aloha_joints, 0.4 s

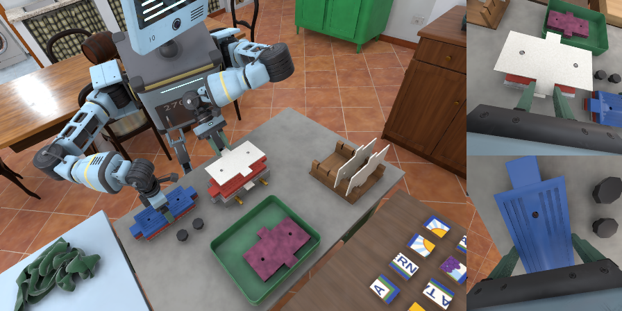R joints 108 49 -86 108 82 -88 -45, 490 -236 43, 1 0 -100, 97 25 1, 100. L joints 134 12 -104 130 66 -99 -47, 415 44 133, 62 15 -77, 24 -97 1, 35. Torso joints 391. Base. Camera 1068 -92 810, -66 17 -73, 39 91 -14
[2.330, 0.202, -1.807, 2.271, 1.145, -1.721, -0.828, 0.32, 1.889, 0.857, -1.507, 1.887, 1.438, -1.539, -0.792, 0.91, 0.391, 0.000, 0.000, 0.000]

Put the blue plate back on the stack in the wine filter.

[2.297, 0.193, -1.848, 2.270, 1.095, -1.713, -0.805, 0.23, 1.889, 0.856, -1.506, 1.887, 1.438, -1.540, -0.792, 0.82, 0.391, 0.000, 0.000, 0.000]
